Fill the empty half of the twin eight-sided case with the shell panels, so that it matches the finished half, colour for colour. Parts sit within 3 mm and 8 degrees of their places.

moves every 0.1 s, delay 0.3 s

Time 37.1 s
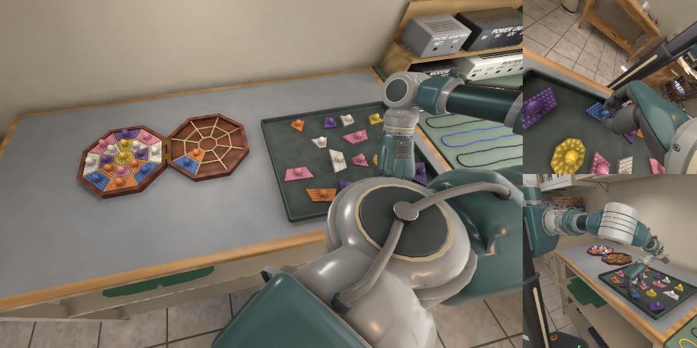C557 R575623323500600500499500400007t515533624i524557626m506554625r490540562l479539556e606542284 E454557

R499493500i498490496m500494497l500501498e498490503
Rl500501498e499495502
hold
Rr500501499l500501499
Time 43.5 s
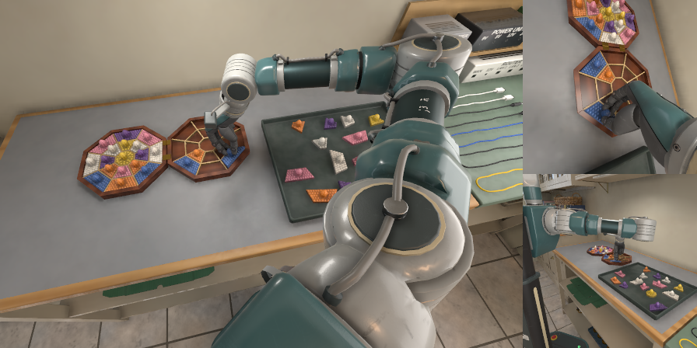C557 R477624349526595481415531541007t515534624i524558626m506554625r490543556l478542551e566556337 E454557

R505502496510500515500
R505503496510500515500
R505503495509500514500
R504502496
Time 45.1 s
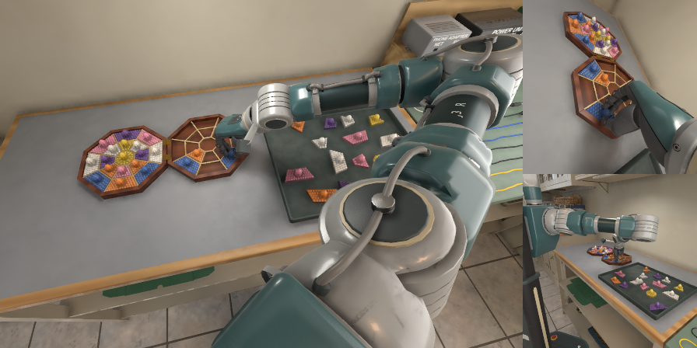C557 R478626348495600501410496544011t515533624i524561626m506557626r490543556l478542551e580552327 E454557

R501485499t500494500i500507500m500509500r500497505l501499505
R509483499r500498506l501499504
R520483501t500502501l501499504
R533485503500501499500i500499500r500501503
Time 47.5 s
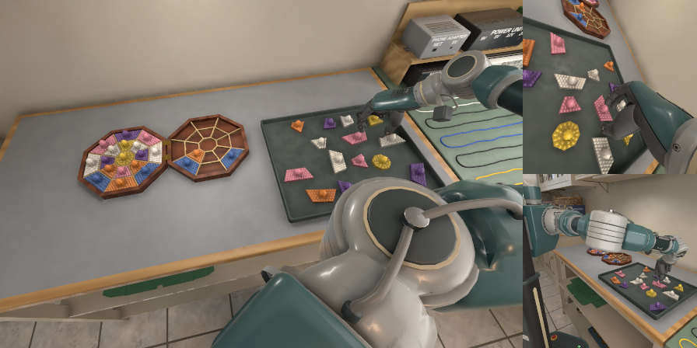C557 R577617361499600500413499550036t515521625i524572625m506572625r490540566l478539560e608546274 E454557

R518502503
R510501502
R505501501
hold
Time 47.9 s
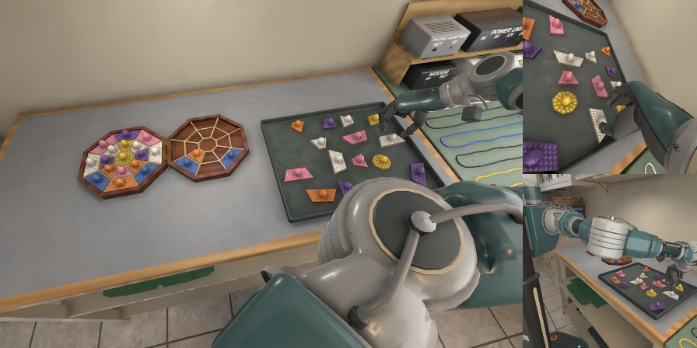C557 R592619363499600500414499550036t515521625i524572625m506572625r490540566l478539560e608550275 E454557

hold
hold
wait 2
R498499500
R497499501
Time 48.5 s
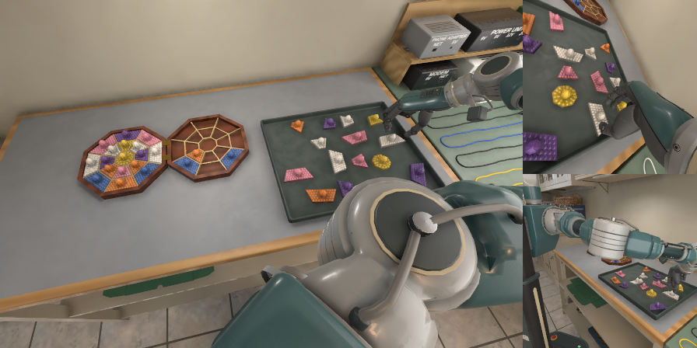C557 R594620364500600500414500550036t515521625i524572625m506572625r490540566l478539560e608551276 E454557

hold
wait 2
R499505500t500504499i500498500m500498500
R498511500t500506499i500495500m500496500
R498515501t500506500
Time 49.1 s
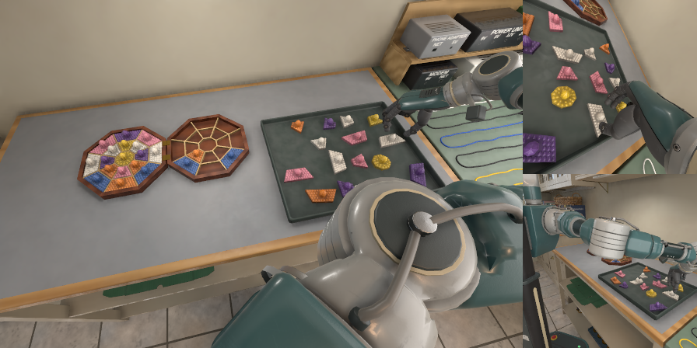C557 R594620364500600500414500550036t515521625i524572625m506572625r490540566l478539560e608551276 E454557

R499515501i500495500m500496500
R499511500t500503500i500495500m500496500
R498506499t500504500i500495500m500496500
R498502499t500504500i500495500m500496500
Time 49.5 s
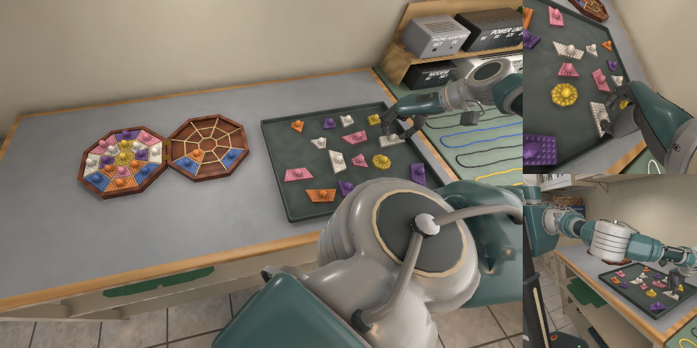C557 R594624364500600500414500550027t515526624i524568625m506569625r490540566l478539560e608552277 E454557

Rt500504500i500495500m500496500
Rt500504500i500495500m500496500
Rt500504500i500495500m500496500
Rt500504500i500495500m500496500
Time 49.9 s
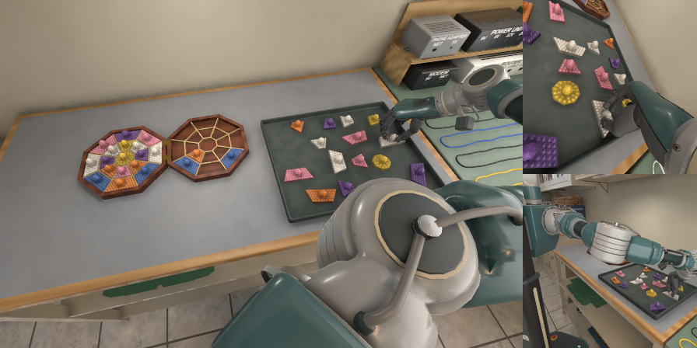C557 R594627364500600500414500550017t515531624i524562625m506564625r490540566l478539560e608554278 E454557

R499499500t500499500i500499500m500496501
R499499500t500502499i499498499m500501500
R499499500t500509497i499496498m500498498r500500499l501500499
Rt501516495i498493497m500496497r500500497l501500497
R498497499t502517495i498492497m499493497
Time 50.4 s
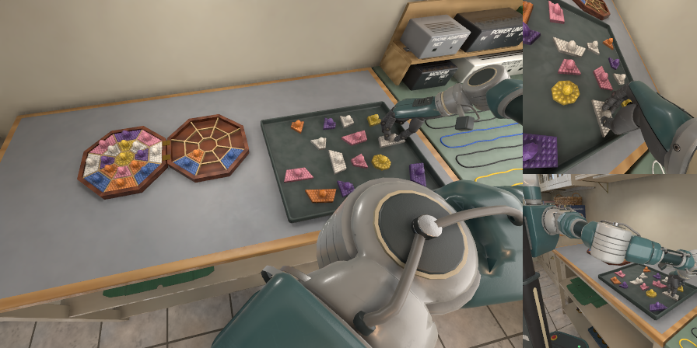C557 R594627364500600500414500550011t515532625i524557626m506559626r490540566l478539560e608554278 E454557

R498495499r500500497
R499492499i499491497r500500497l501500498
R499488500l501501498
R499483500t501514495r500500497l501501498
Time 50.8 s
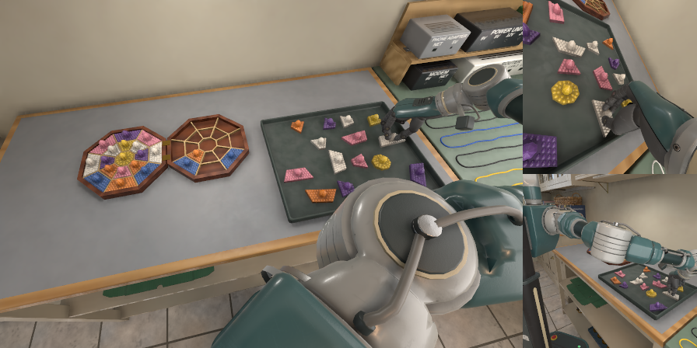C557 R594626364500600500414500550009t515535624i524557625m506559625r490540564l479539557e608554277 E454557

R499482500m500493497r500500497l500500498
R499483499
R499488499i497493498r500501497l500500498
R499492500
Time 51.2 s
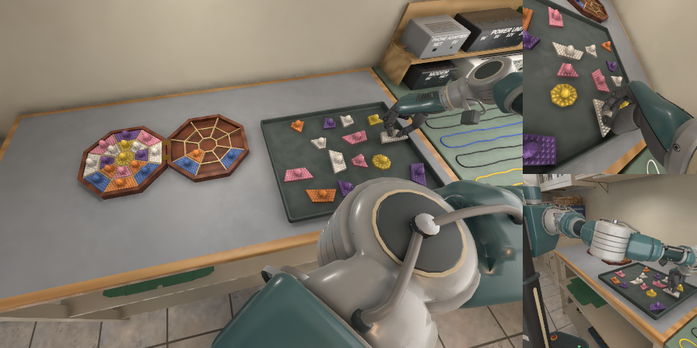C557 R594622364500600500414500550007t515535624i525556625m506559625r490540561l479540555e608552277 E454557

hold
Rr500501499l500501499
hold
hold
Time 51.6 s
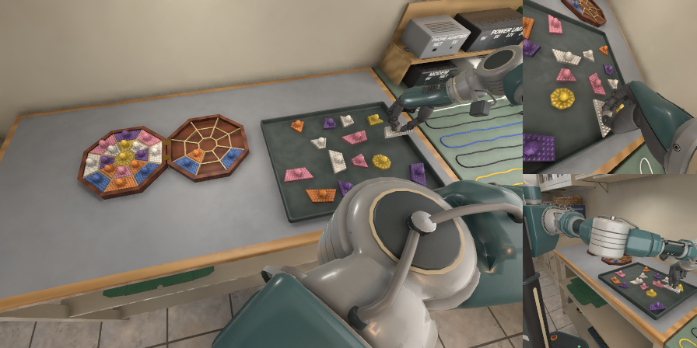C557 R594617364500600500414500550007t515535624i524556626m506559625r490541558l479540553e608550276 E454557

R492499499500498500500r499501499l500501499
R484498499500495500500
R474497500500491500500
R468496500500487500500
R460495500500484500500
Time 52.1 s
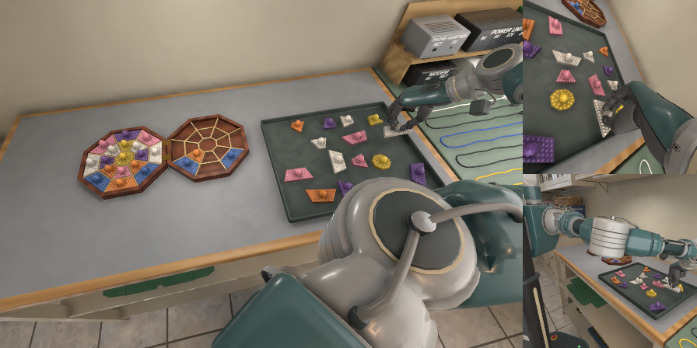C557 R592616364500600500413500549007t515535624i523556626m505559625r490542556l478541551e608550276 E454557

R454495500500482500500
R451495500500481500500
R451495500500481499500
R451495500500481499500
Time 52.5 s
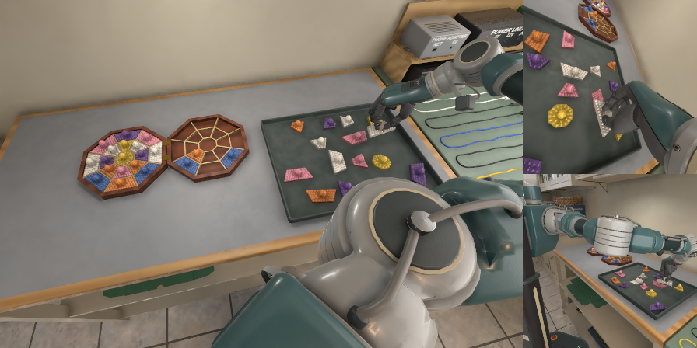C557 R579615364500600500405500532007t515535624i523556626m505559625r490542556l478542551e607550279 E454557

R451496499500481498500
R452497499500481497500
R452497499500481496500
R452498500499481495500t500513496i499492497m500492497r500501500
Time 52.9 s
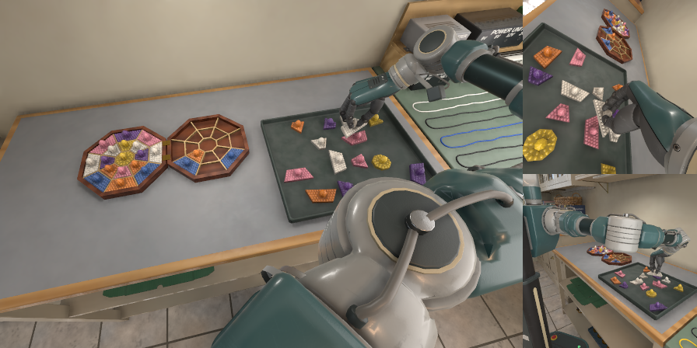C557 R559613364501600500400501505007t515535624i523556626m505559625r490542556l478542551e605549288 E454557

R452499500499482494500
R453500499499483493500
R454500499499483493500
R454500498498482493500t500511497i498495498m500494497
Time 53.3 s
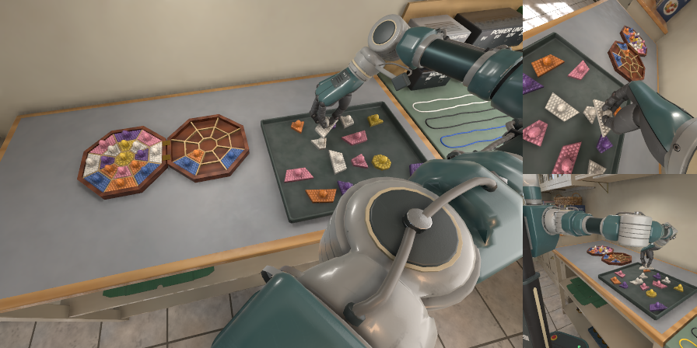C557 R541612365507600500403507478007t515535624i524556626m506559625r490542556l478542551e600548301 E454557

R455501499498482493500
R454501499498483493500
R455502499497483492500
R454502498497483493500
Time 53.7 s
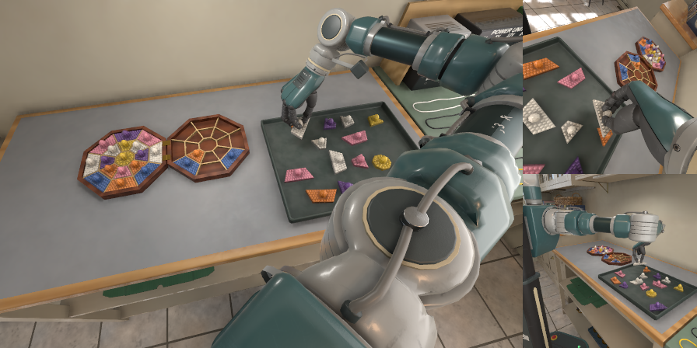C557 R522613364517599501412515454008t515535624i524555625m506559625r490543556l478542551e590549317 E454557

R454503498496483493500
R454503498496482494500
R454504499496482495500
R459504499496485496500t501512496i499494498
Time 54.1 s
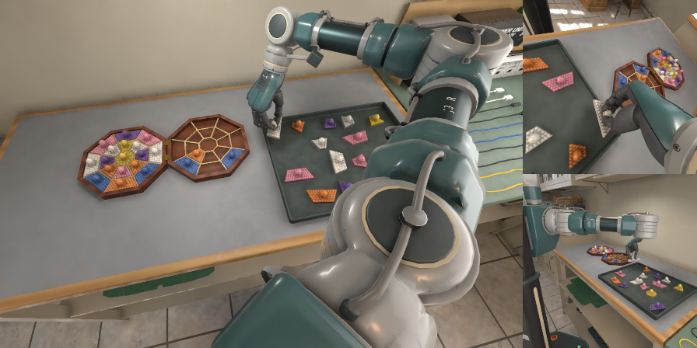C557 R505614364527596502428521434008t514535624i524556625m506559625r490543556l478542551e573551332 E454557

R466503498496488498500t501511496i499495498e458502514
R476502498497491499500
R484500498498493500500
R491500498499496500500
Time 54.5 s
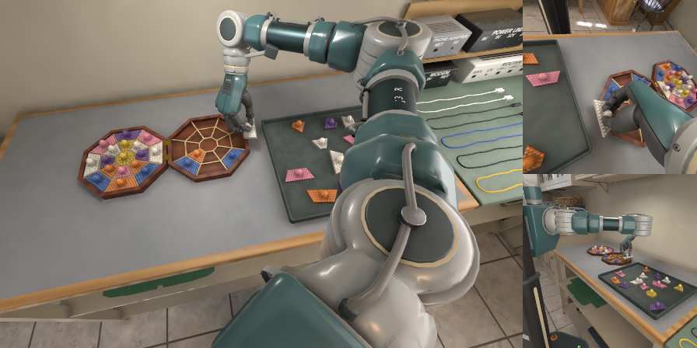C557 R487616364533594503447521418008t515535624i524556625m506559625r490543556l478542551e552554343 E454557

R495500499500498500500
hold
hold
R500499498500500500500
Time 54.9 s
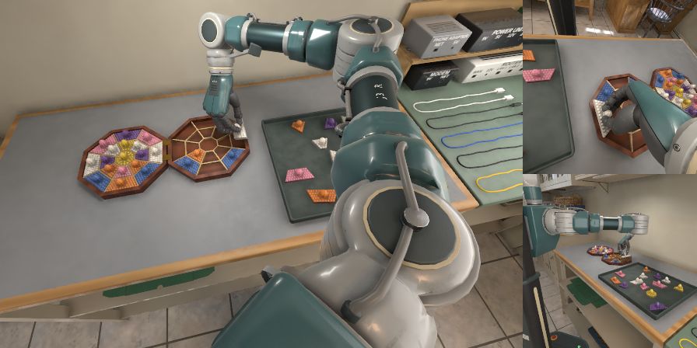C557 R481616364533594503454519413008t515535624i524556625m506559625r490543556l478542551e543554345 E454557

hold
hold
hold
R501499498
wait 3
R500507498502501500500
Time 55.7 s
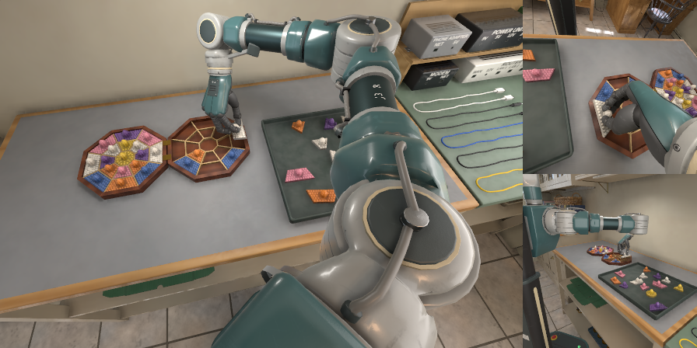C557 R481616364533594503454519413008t515535624i524556625m506559625r490543556l478542551e542554346 E454557

R500515497503502500500
R501518497502502500500
R500515498
R500511499
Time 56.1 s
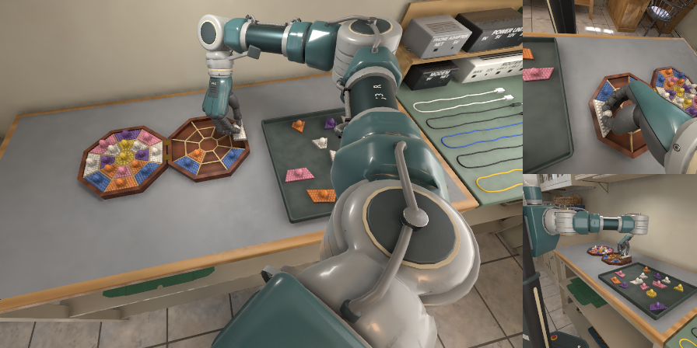C557 R481618364533594504454520414008t515535624i524556625m506559625r490543556l478542551e542554346 E454557

R499506499
R498503498
R496501497
R495500497500500501500
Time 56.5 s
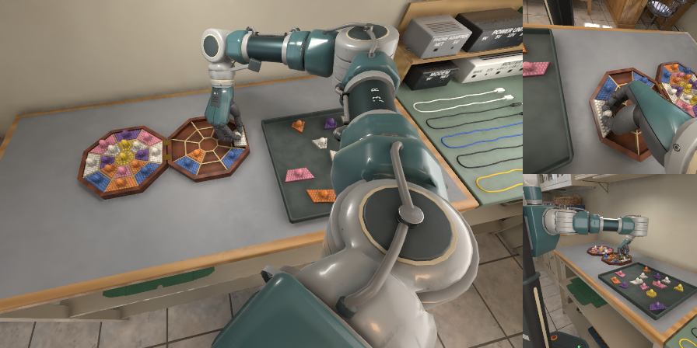C557 R481624364533594504452521414008t515535624i524556625m506559625r490543556l478542551e542557345 E454557

R496499498500500502500
R499500499499500507500
R502501499498500512500
R504502499497500516500t501512496i499494498
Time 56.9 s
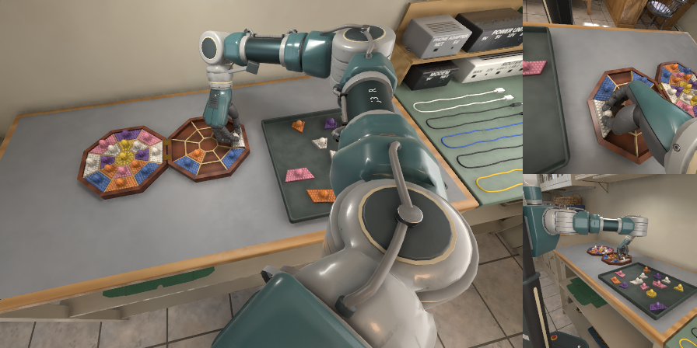C557 R480625363532595504452520414008t515535624i524555625m506559625r490543556l478542551e542557345 E454557

R505503500496500518500t501514496m500493497
R506503500496500518500t502516495i498493497m500492496
R506503500497500516500t502517494
R503502500498500510500
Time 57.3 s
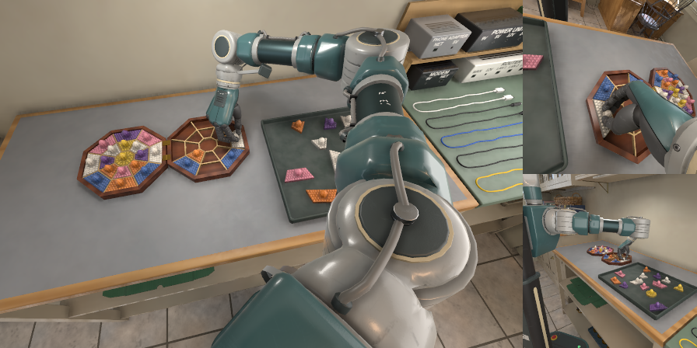C557 R480626364516599501450509414008t515534624i524555625m506558624r490543556l478542551e547558344 E454557

hold
hold
hold
R500500499t501508498i499496499m500496498
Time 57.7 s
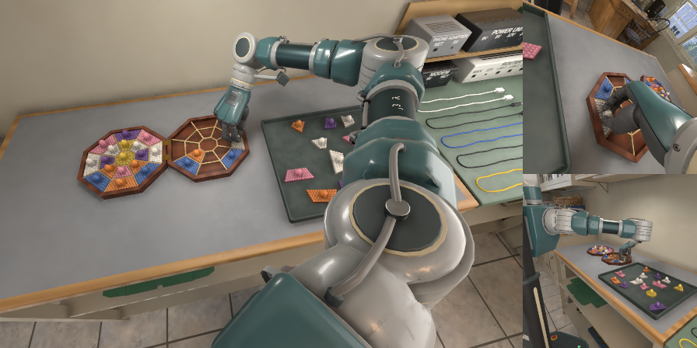C557 R481626364497600497449496414007t515535624i524555625m506559624r490543556l478542551e554559342 E454557

R500499499t500499500i500499500m500499500
Ri500501500m500501500
Rt500498500i500502500m500502500
R500499499t500498500i500503500m500502500
R500498499t500497500i500503500m500503500
R500496499t500491500i501511500m500509500r500500503l500499503
R500492499t500490500i500514500m500511500r500499504
R500488498m500508500r500497505l501498506
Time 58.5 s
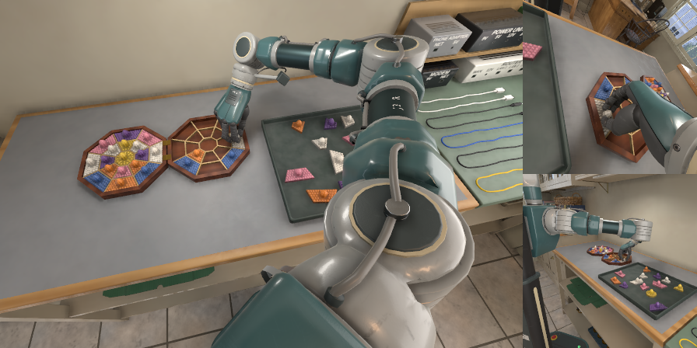C557 R481626364497600497449496414013t515532624i524558625m506561625r490543556l478542551e554559342 E454557

R502484499t500495500i499505500r500498505l500499503
R510483501t500498500r500500504l500500503
R519483504501500499500r500501503l500500502
R531486508r500500502e518490493
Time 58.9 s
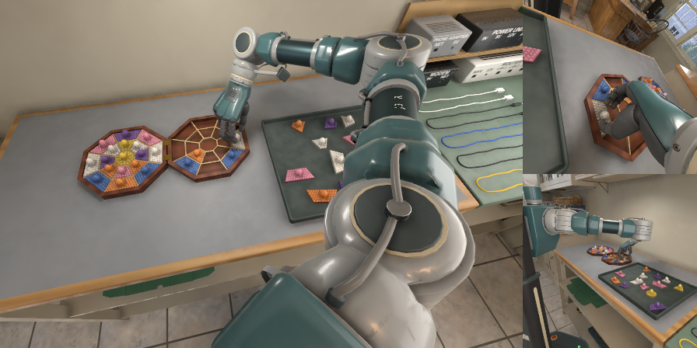C557 R481623364497600497449496414034t515522624i524572625m506572625r490541561l478540555e555559341 E454557

R540490511502500499500r500500502
R547495513502500498500l501500501
R550499514r500500501
R552502514
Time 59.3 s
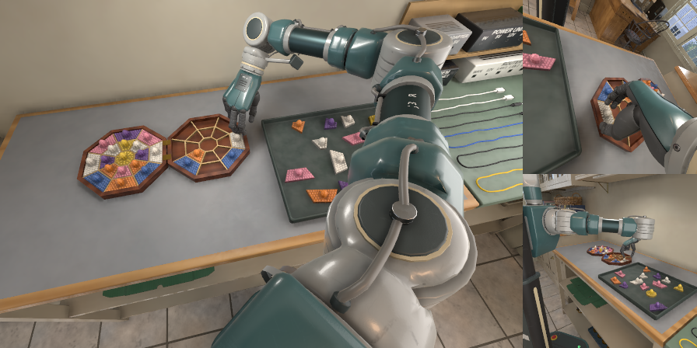C557 R490617367498600498449498414036t515521624i524572625m506572625r490541565l478540558e560555340 E454557

R551504514l500499501
R545505512
R537505510
R526504507
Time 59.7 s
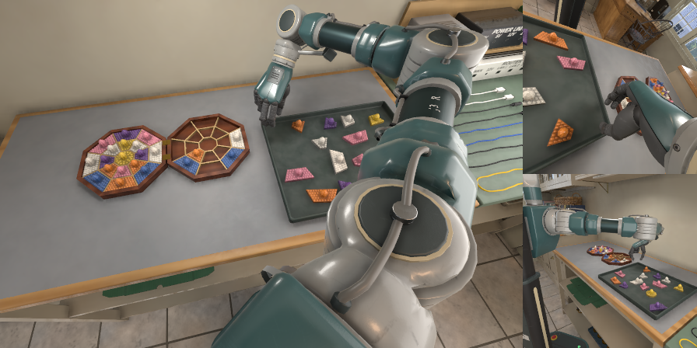C557 R511616373499600500449499414036t515521624i524572625m506572625r490541566l479540559e569553335 E454557

R518503504
R511501502
R506500500
hold
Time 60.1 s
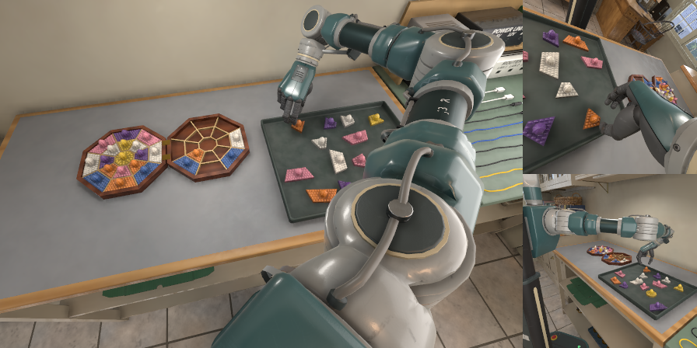C557 R524619377499600499449499414036t515521624i524572625m506572625r490541566l478539560e572553332 E454557

hold
R500499499
hold
R500500499t500502500i500498500m501498500
R501505499t500505500i500495500m501496500
R502510499
R502514499t500504500i500495500m500496500
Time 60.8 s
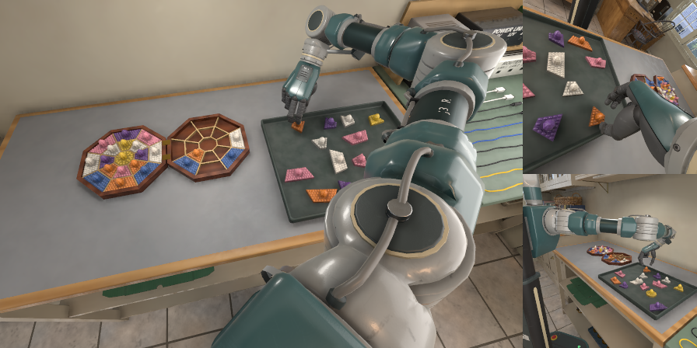C557 R527619378500600500449499414036t515521624i524572625m506572625r490541566l478539560e573553332 E454557

R501514499t500504500i500495500m500496500
R500510499i500495500m500496500
R500506499t500504500i500495500m500496500
Rt500504500i500495500m500496500
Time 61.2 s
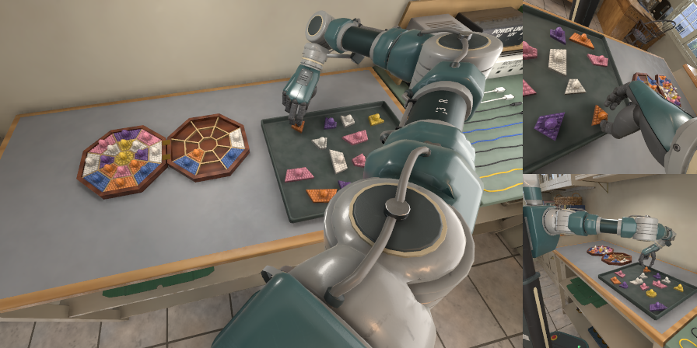C557 R527623378500600499449499414027t515526624i524567625m507568625r490541566l478539560e572554333 E454557

R500500498t500504500i500495500m500496500
Rt500504500i500495500m500496500
Rt500504500i500495500m500496500
Rt500499500m500496500
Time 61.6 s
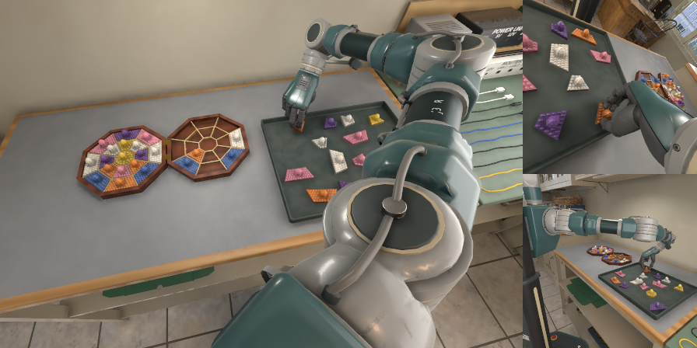C557 R528626378500600499449499414017t515530624i524561625m507563625r490541566l478539560e572555333 E454557

Rt500503499i499498499m500499500
R500498499t501510497i499496498m499497498r500500498l501501498
Rt502518494i498494497m499495497r500500497
Rt502518494i498492497m499493497l501501497
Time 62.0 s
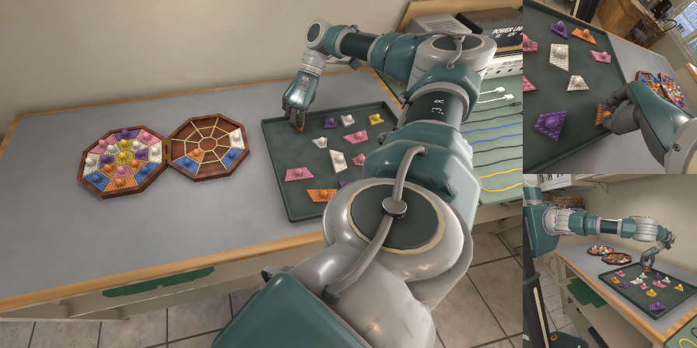C557 R527626378500600499449499414011t515532625i524556626m507559625r490541566l478539560e572554333 E454557

R500498498r500500497
R500495498t501515495m500492497r500500497l500500498
R500491499i499491497l500500498
R500487499r500500497l500500498
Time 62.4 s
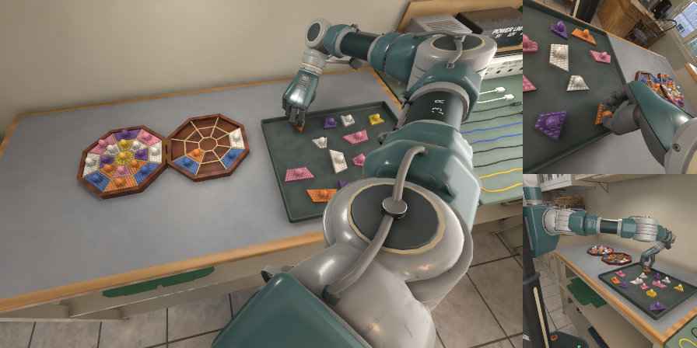C557 R527626378500600499449499414008t515535624i523556625m506559625r490541563l479540557e572554333 E454557

R500484498
R500482498i498493497m500492496r500501497l500501498
R500482498
R500487498
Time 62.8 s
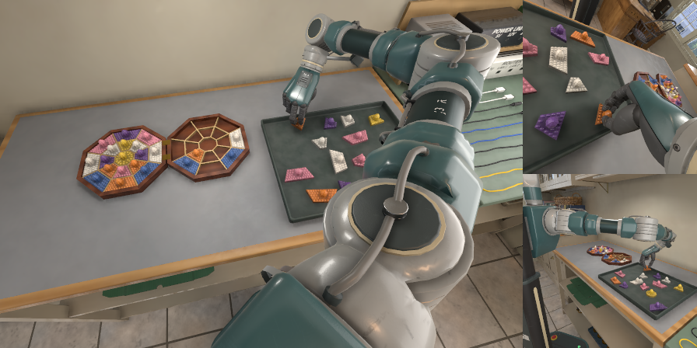C557 R527623379500600500449500414007t515535624i524555625m506559625r490541560l479540555e572554332 E454557

R500493498r500501498l500501498
R500497499
hold
hold
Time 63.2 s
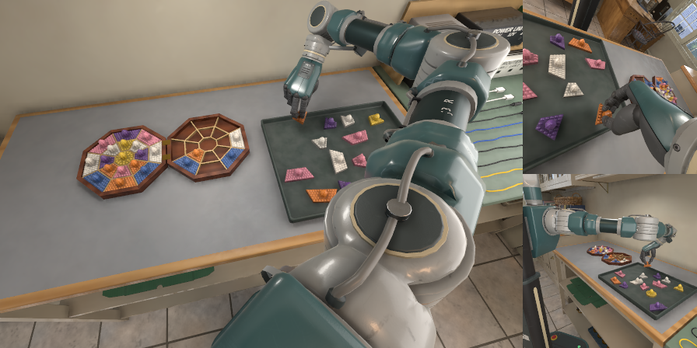C557 R527616378500600500449500414007t515534624i524555625m507559625r490541558l478541553e574553332 E454557

hold
R492498495500501500500
R483497491500502500500
R473495486501503500500
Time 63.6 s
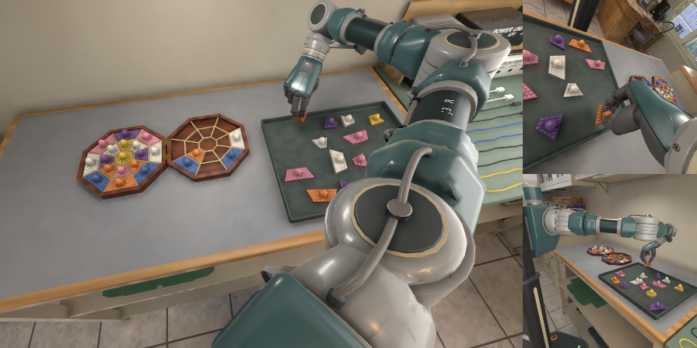C557 R527616378500600500449500414007t515534624i524555625m507559625r490542556l478542551e574553332 E454557

R465495482500504500500
R456494478499505498500e493498506
R448495475497506496500
R444496474494507493500
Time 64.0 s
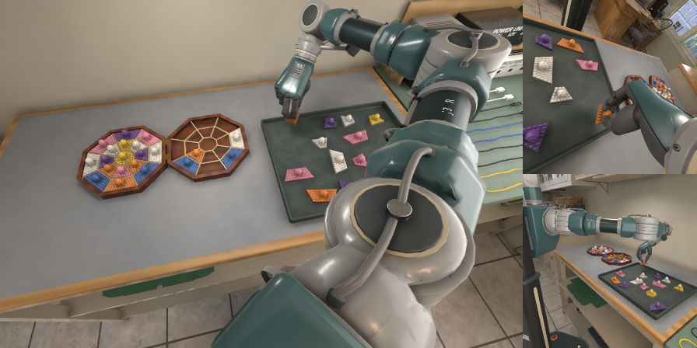C557 R520615375500600500447500415007t515534624i524555625m507559625r490542556l478542551e574553332 E454557

R443499474491507490500
R443501475490506487500
R445503475490506486500e454506519
R452504477492506489500e457504516
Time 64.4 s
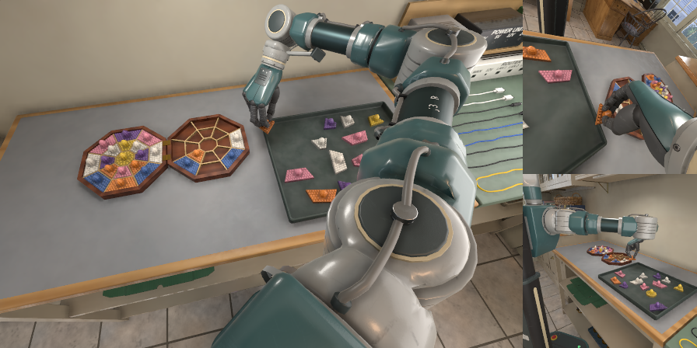C557 R499614365508599494439500420007t515534624i524555625m507559625r490542556l478542551e568553336 E454557

R461504481495505493500
R472503486498503496500
R480502490500502498500
R488501494500502500500
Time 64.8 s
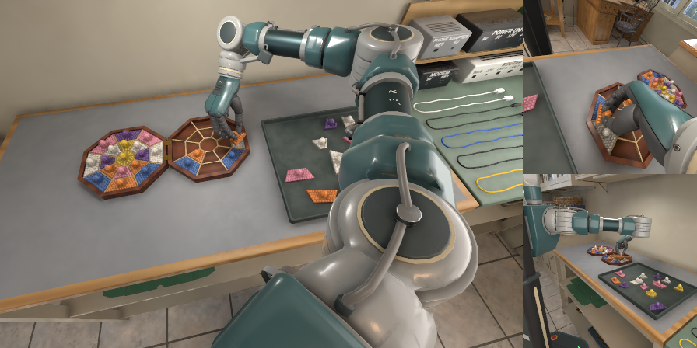C557 R479615356524595480433501426007t515534624i524555625m507559625r490542556l478542551e551556343 E454557

R495500496
R499499498
hold
hold
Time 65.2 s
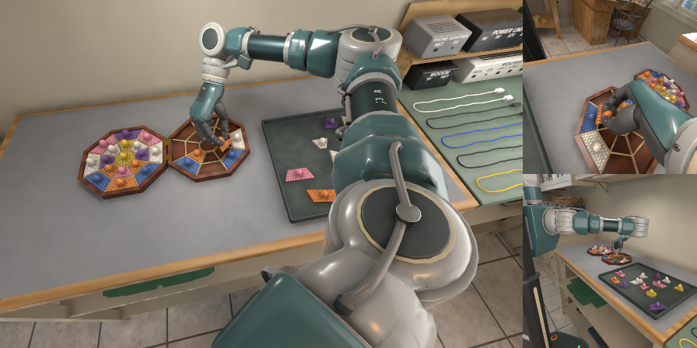C557 R471616352526594478431502428007t515534624i524555625m507559625r490542556l478542551e544557345 E454557

R500507499
R500514500501500499500
R500518499
R499515499
R499511499
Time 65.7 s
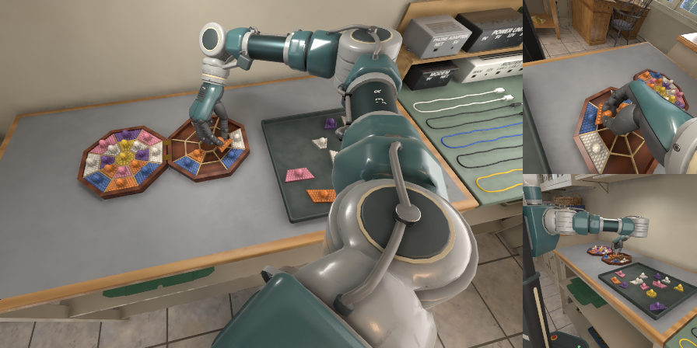C557 R471617352525594478431502428007t515534624i524555625m507559625r490542556l478542551e544558345 E454557

R499506500
R497502501
R495501502501500501500
R494500502502500503500
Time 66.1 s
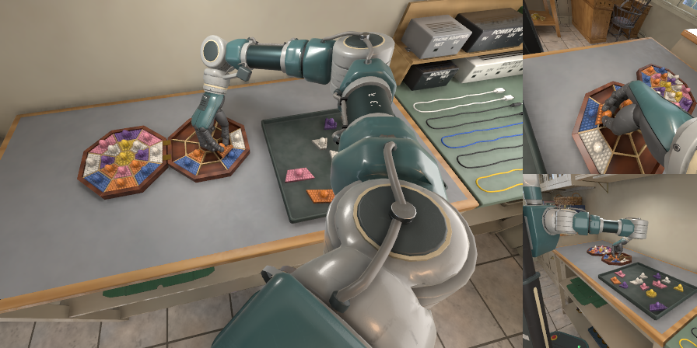C557 R471623352526594478431503428007t515534624i524555625m507559625r490542556l478542551e542560345 E454557

R495500501503500505500
R499500499505500508500
R502502498507500510500t500515496m499491496r499501500
R504502497508500512500
